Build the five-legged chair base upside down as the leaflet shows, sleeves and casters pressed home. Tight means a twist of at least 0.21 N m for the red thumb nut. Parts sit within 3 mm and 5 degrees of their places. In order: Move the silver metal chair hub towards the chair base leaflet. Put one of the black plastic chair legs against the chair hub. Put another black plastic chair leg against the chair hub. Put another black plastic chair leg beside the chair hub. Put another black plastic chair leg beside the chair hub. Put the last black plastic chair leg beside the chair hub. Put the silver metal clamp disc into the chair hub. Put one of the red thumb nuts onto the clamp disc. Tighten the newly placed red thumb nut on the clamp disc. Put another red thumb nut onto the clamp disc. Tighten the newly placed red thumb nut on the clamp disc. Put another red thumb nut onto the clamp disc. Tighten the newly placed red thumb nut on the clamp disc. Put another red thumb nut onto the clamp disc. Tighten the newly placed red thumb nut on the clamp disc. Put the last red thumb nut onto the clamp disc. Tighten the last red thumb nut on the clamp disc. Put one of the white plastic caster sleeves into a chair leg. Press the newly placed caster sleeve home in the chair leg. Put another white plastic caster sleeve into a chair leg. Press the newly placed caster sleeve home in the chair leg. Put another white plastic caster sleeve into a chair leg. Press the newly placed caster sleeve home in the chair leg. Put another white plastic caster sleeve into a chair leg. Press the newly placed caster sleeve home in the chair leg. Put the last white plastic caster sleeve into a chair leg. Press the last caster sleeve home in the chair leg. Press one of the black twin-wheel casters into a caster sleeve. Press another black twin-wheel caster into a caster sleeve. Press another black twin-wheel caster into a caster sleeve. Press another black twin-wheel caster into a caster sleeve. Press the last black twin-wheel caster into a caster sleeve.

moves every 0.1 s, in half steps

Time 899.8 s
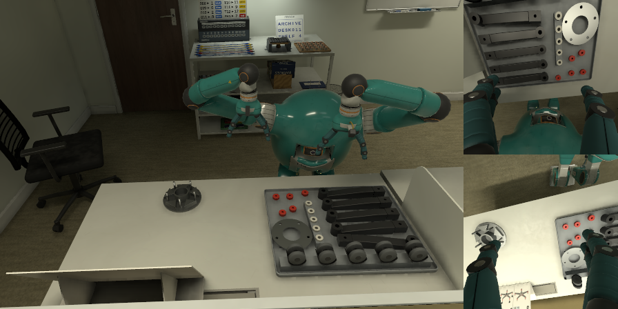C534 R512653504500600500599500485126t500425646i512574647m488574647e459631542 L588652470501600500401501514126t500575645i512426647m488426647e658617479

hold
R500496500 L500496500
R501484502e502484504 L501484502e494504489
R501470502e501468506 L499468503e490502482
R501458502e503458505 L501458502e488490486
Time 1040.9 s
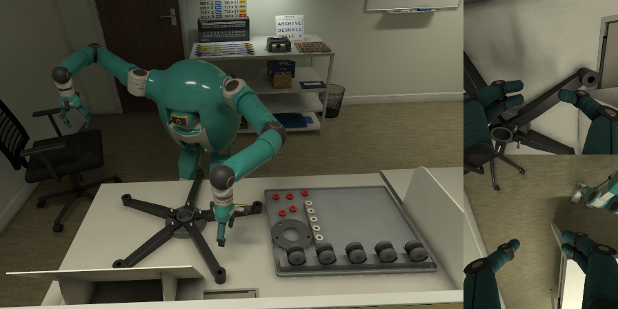C534 R318672568500600500600500504067t500457645i512541647m488542647e327612642 L490699424500600500481500402048t500533630i512468630m488468630e533643485

hold
hold
hold
hold
L504500500
L526502502500506500500
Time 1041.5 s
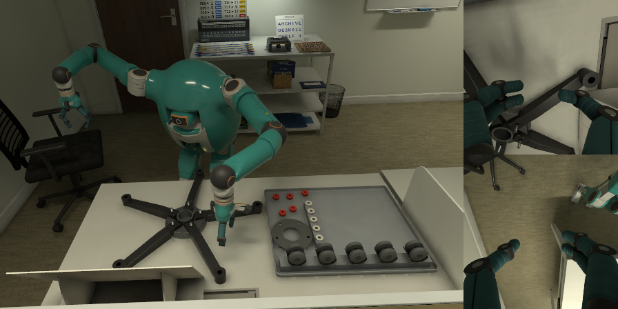C534 R318672568500600500600500505067t500457645i512541647m488542647e327612642 L491699425500600500481500402048t500533630i512468630m488468630e533643486

L552504504500514500500
L578506505500520500500
L597508507500522500500
L605508509500524500500
L605506509500526500500
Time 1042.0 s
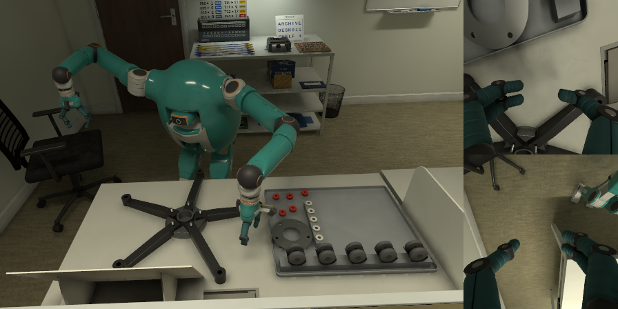C534 R318672568500600500600500505067t500457645i512541647m488542647e327612642 L513701426500600500464500407048t500533630i512468630m488468630e546641493

L602508508500526500500
L602510508500524500500
L592512507500522500500
L575514505500518500500
L543518504500510500500
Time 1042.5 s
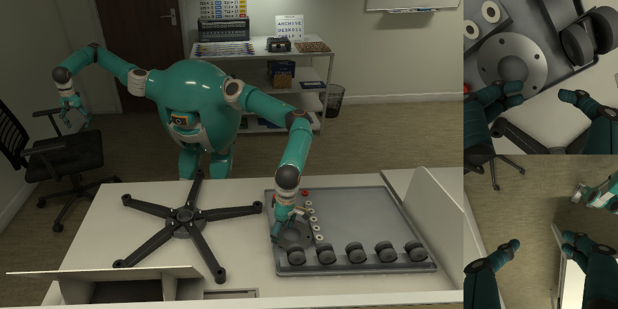C534 R318672568500600500600500505067t500457645i512541647m488542647e327612642 L538704428499600500445500417048t500533630i512468630m488468630e556639500

L516520500499504498500
L504514500
hold
hold
hold
hold
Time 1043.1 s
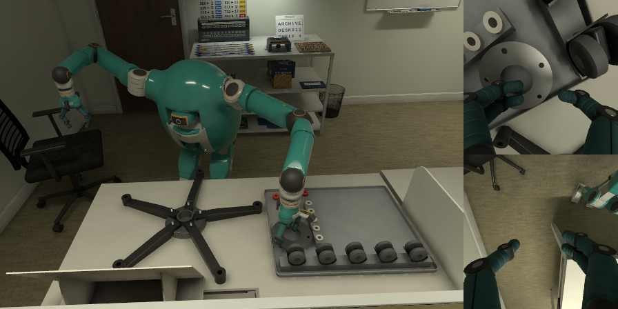C534 R318672568500600500600500505067t500457645i512541647m488542647e327612642 L540706429500600500443500418048t500533630i512468630m488468630e557640501

L497518499
L496536500
L498544501
L498538501
L498528501
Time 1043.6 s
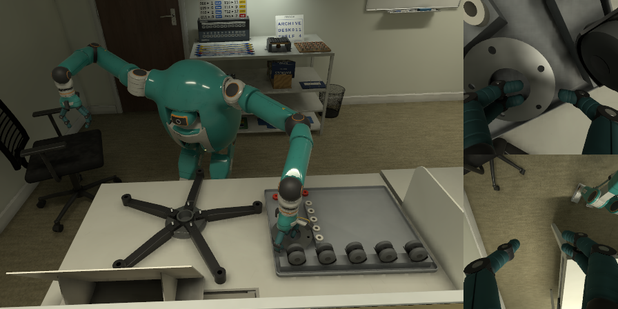C534 R318672568500600500600500505067t500457645i512541647m488542647e327612642 L540715429500600500443500418048t500533630i512468630m488468630e556643500

L500518500
L500510500
hold
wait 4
L503500501
hold
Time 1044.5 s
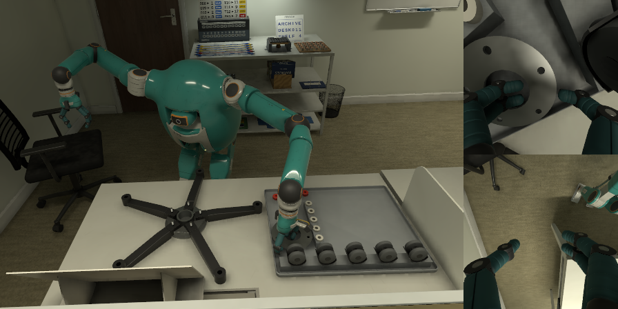C534 R318672568500600500600500505067t500457645i512541647m488542647e327612642 L540717429500600500443500418048t500533630i512468630m488468630e556644500

hold
hold
Lt500495500i500505500m500505500
hold
Lt500496500i500505500
Lt500499500i500505500m500505500
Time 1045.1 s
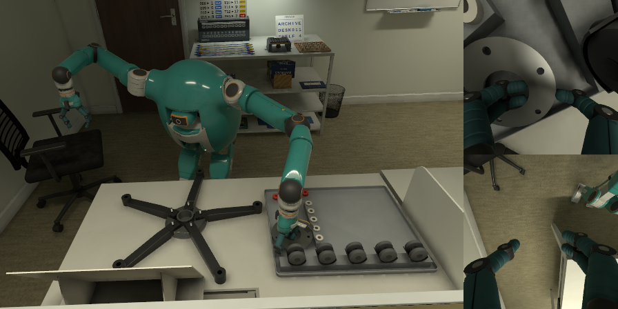C534 R318672568500600500600500505067t500457645i512541647m488542647e327612642 L540717429500600500443500418039t500529630i512473630m488473630e556644500

Li500505500m500505500
Li500505500
Lt500495498i500503499m500502499
Lt500485494i500509496m500509496
Lt500477488i500516492m500516492
Lt500477488i500518491m500518491
Lt500478489i500519490m500519491
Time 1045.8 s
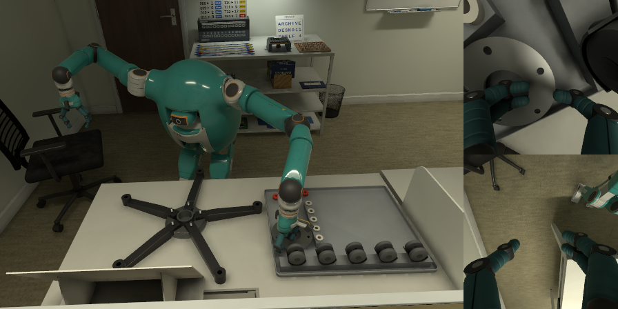C534 R318672568500600500600500505067t500457645i512541647m488542647e327612642 L540717429500600500443500418032t500526629i512477629m488476629e556644500

Lt500480490i500517493m500517493
Lt500482492i500515495m500515495
Lt500485493i500513495m500513495
Lt500487494i500511496m500511496
L500496500t500490495i500509497m500509497
L500484500t500492497i500506498m500506498
L500472500t500495498i500504499m500504499
L498466501t500498500i500503499m500503499
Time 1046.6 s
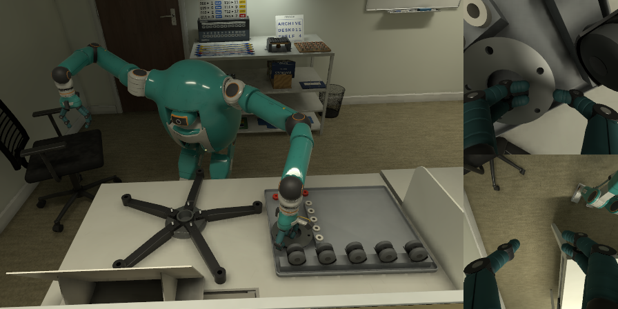C534 R318672568500600500600500505067t500457645i512541647m488542647e327612642 L540713429500600500443500418033t500526629i512476631m488476631e557643501

L482462505500498500500
L455464509500492500500
L432466512500488500500
L416466516500486500500
L408464518500486500500
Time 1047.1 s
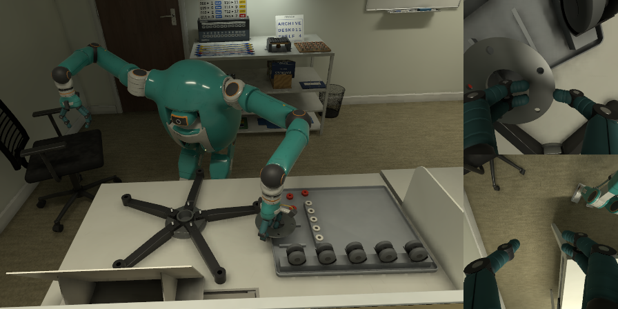C534 R318672568500600500600500505067t500457645i512541647m488542647e327612642 L524704432500600498451498413033t500526629i512476631m488476631e556639500

L405464518500486500500
L407466517498486501500
L405470518498484501500
L403476519500484500500
L403480519500484500500
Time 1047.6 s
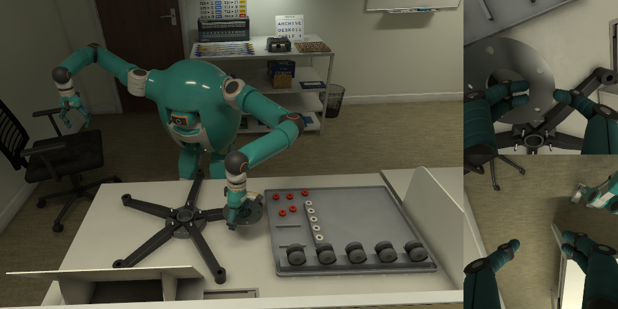C534 R318672568500600500600500505067t500457645i512541647m488542647e327612642 L497696437500600496464496407033t500526629i512476631m488476631e549640495

L403484519498484501500
L401490520498484501500e450506470
L401496520500486500500e443508470
L402500517501486502500e439512472
L403504519499484503500
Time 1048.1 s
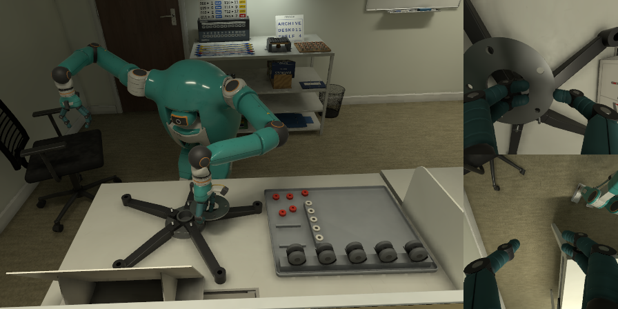C534 R318672568500600500600500505067t500457645i512541647m488542647e327612642 L470695441500600494478494403033t500526629i512476631m488476631e534643486

L401504520498484501500
L408508518498486501500
L425512513498488501500
L450514509501492502500
L476518506501496502500
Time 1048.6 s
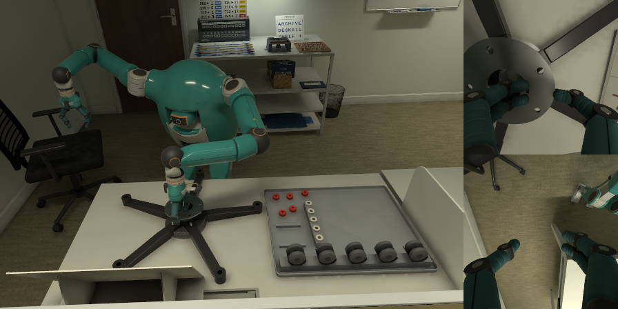C534 R318672568500600500600500505067t500457645i512541647m488542647e327612642 L450699445499600492489492401033t500526629i512476631m488476631e518647482

L494514501
hold
L501500502
L501498502
L500498500502500499500
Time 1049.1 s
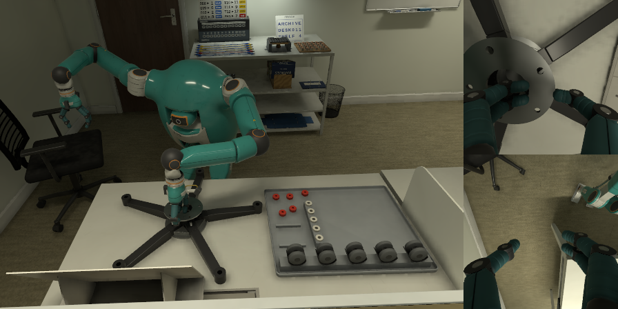C534 R318672568500600500600500505067t500457645i512541647m488542647e327612642 L450701445499600492490492401033t500526629i512476631m488476631e518648482

hold
hold
hold
L503508501504498500500
L504520500509496500500
